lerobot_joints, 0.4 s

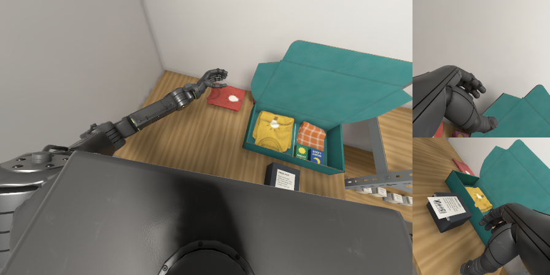R joints 29 126 -122 125 57 43 -4, 103 -428 990, 18 5 -98, 94 30 18, 66, tips 13 0 104, 18 78 106, 3 78 105, -11 78 102, -24 80 90. L joints 31 34 -54 91 21 11 109, 556 23 1077, 10 -99 4, -98 -11 -14, 42, tips 12 -12 105, 18 -66 106, 3 -66 106, -11 -67 102, -23 -69 92. Torso joints 844. Base. Camera 103 18 1491, 40 7 -91, 18 -98 1
{"right_j1.pos": 29.0, "right_j2.pos": 125.9, "right_j3.pos": -121.6, "right_j4.pos": 125.4, "right_j5.pos": 57.0, "right_j6.pos": 42.8, "right_j7.pos": -3.7, "right_grip.pos": 81, "right_thumb_x.pos": 12.5, "right_thumb_y.pos": 0.2, "right_thumb_z.pos": 104.5, "right_index_x.pos": 18.0, "right_index_y.pos": 78.4, "right_index_z.pos": 105.6, "right_middle_x.pos": 3.2, "right_middle_y.pos": 78.3, "right_middle_z.pos": 105.4, "right_ring_x.pos": -10.8, "right_ring_y.pos": 78.4, "right_ring_z.pos": 102.0, "right_little_x.pos": -23.5, "right_little_y.pos": 79.5, "right_little_z.pos": 90.1, "left_j1.pos": 31.2, "left_j2.pos": 34.4, "left_j3.pos": -53.8, "left_j4.pos": 91.3, "left_j5.pos": 21.2, "left_j6.pos": 11.0, "left_j7.pos": 108.7, "left_grip.pos": 52, "left_thumb_x.pos": 12.1, "left_thumb_y.pos": -12.0, "left_thumb_z.pos": 104.8, "left_index_x.pos": 18.0, "left_index_y.pos": -66.4, "left_index_z.pos": 105.9, "left_middle_x.pos": 3.0, "left_middle_y.pos": -66.3, "left_middle_z.pos": 105.5, "left_ring_x.pos": -10.9, "left_ring_y.pos": -66.7, "left_ring_z.pos": 102.1, "left_little_x.pos": -23.1, "left_little_y.pos": -68.9, "left_little_z.pos": 92.1, "t1.pos": 843.7, "forward.pos": 0.0, "left.pos": 0.0, "turn_left.pos": 0.0}

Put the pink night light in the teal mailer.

{"right_j1.pos": 29.1, "right_j2.pos": 126.2, "right_j3.pos": -121.8, "right_j4.pos": 125.7, "right_j5.pos": 57.0, "right_j6.pos": 42.8, "right_j7.pos": -4.1, "right_grip.pos": 82, "right_thumb_x.pos": 12.6, "right_thumb_y.pos": 0.0, "right_thumb_z.pos": 104.5, "right_index_x.pos": 18.0, "right_index_y.pos": 78.6, "right_index_z.pos": 105.5, "right_middle_x.pos": 3.2, "right_middle_y.pos": 77.7, "right_middle_z.pos": 105.4, "right_ring_x.pos": -10.8, "right_ring_y.pos": 78.6, "right_ring_z.pos": 102.0, "right_little_x.pos": -23.6, "right_little_y.pos": 79.9, "right_little_z.pos": 90.2, "left_j1.pos": 30.9, "left_j2.pos": 34.6, "left_j3.pos": -53.6, "left_j4.pos": 91.7, "left_j5.pos": 21.2, "left_j6.pos": 11.1, "left_j7.pos": 108.7, "left_grip.pos": 52, "left_thumb_x.pos": 12.3, "left_thumb_y.pos": -12.5, "left_thumb_z.pos": 104.8, "left_index_x.pos": 18.0, "left_index_y.pos": -65.8, "left_index_z.pos": 105.9, "left_middle_x.pos": 3.1, "left_middle_y.pos": -65.5, "left_middle_z.pos": 105.5, "left_ring_x.pos": -10.8, "left_ring_y.pos": -66.9, "left_ring_z.pos": 102.1, "left_little_x.pos": -23.1, "left_little_y.pos": -69.0, "left_little_z.pos": 92.1, "t1.pos": 843.7, "forward.pos": 55.1, "left.pos": -67.7, "turn_left.pos": 1.1}
